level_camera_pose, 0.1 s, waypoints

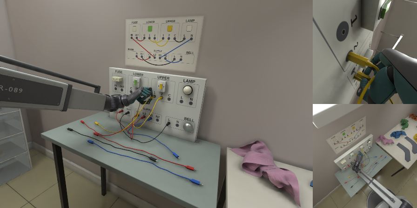R 0 201 767, 95 30 4, 30 -95 -6, 0, tips 17 36 104, 20 58 104, 7 32 70, -8 29 64, -17 31 57. Base. Camera 1191, 2 29 96, 100 -8 0
R500550442595530504530405494000t500500500i500500500m500500500r500500500l500500500 B500500500

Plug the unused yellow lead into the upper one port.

R500550442595531504531405494000t502518489i502484489m500500501r500500499l501500501
